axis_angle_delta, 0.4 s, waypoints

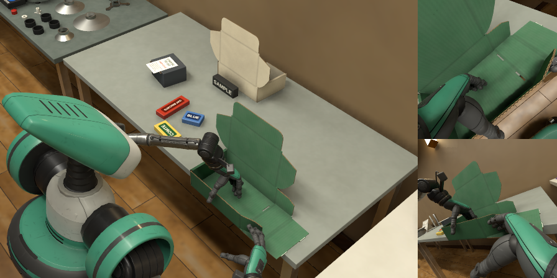R 427 -169 808, 10 94 -32, 94 1 34, 96, tips 15 -12 123, 21 105 124, 4 106 125, -12 106 122, -28 103 103. L 510 -16 817, -34 -8 -94, -93 16 32, 96, tips 15 12 123, 21 -105 124, 4 -104 125, -13 -107 121, -28 -104 102. Base. Camera -232 -795 2066, 48 56 -68, 76 -65 1

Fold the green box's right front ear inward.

right position: 3.9 3.2 0.9; rotation: -0.71 0.68 -0.18 10.6; gripper: 9.5; thumb: 0.0 0.0 0.0; middle: 0.1 -0.1 0.0; ring: -0.1 0.2 0.0; little: 0.0 0.2 -0.2
left position: -0.1 0.1 -0.8; rotation: -0.03 1.00 -0.09 2.0; thumb: 0.0 0.0 0.0; index: 0.0 0.0 0.0; middle: 0.0 -1.4 -0.2; ring: 0.0 0.0 0.0; little: 0.0 0.0 0.0
base: 0.0 0.0 0.0
